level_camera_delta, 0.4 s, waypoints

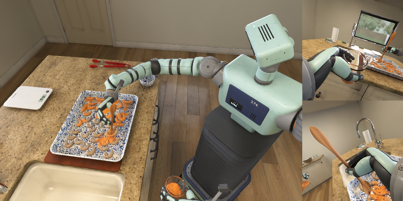R -171 630 489, 47 31 -83, -84 -13 -53, 5, tips 13 27 104, 17 45 105, 4 45 105. L 65 669 242, -43 40 81, 90 16 39, 51, tips 12 -8 104, 18 -71 105, 3 -72 105. Camera 1720, -1 72 69, 100 1 0

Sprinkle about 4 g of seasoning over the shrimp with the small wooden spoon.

R505496651547511516495t501509498i500495498m500497499 L460508555499501493485t503469493i500520497m500513498
